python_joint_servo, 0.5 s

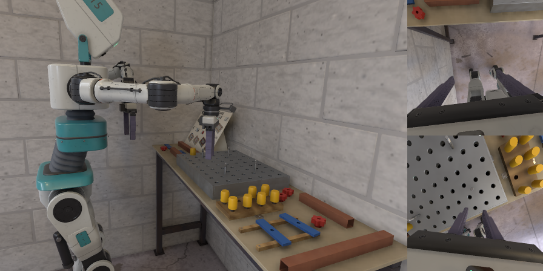R joints 89 56 -88 91 -90 91 -106, 498 -334 140, 0 1 -100, -64 -77 -1, 43. L joints 113 32 -105 137 101 -74 101, 269 100 157, 0 0 -100, 0 -100 0, 128. Torso joints 389. Base. Camera -25 -1230 424, 47 86 -19, 88 -47 3
right.servo_j([1.553, 0.984, -1.531, 1.583, -1.577, 1.592, -1.847])
right.gripper.move(0.043)
left.servo_j([1.965, 0.558, -1.841, 2.390, 1.766, -1.292, 1.761])
left.gripper.move(0.128)
torso.move(0.389)
base.move(0.000, 0.000, 0.000)

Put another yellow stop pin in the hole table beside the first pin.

right.servo_j([1.561, 1.214, -1.543, 1.530, -1.578, 1.585, -2.131])
left.servo_j([1.965, 0.557, -1.842, 2.391, 1.765, -1.293, 1.762])
